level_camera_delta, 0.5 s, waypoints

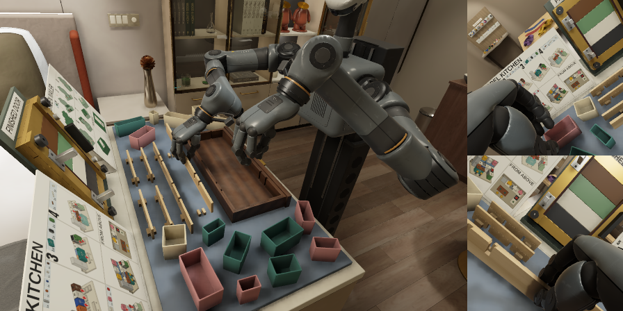R -117 523 738, -7 100 -4, -86 -8 -50, 0, tips 17 38 123, 24 55 125, 6 54 124, -13 42 57. L 62 322 482, 0 100 0, 89 0 45, 15, tips 17 -31 123, 25 -63 124, 6 -63 125, -13 -41 66. Base. Camera 632, 4 56 83, 100 -7 0

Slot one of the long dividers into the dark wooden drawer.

R601501550496500499500t504526487i499485494m500488493r500499500 L500500500500500500501t500500500i500500500m500500500r500500500 B500500500
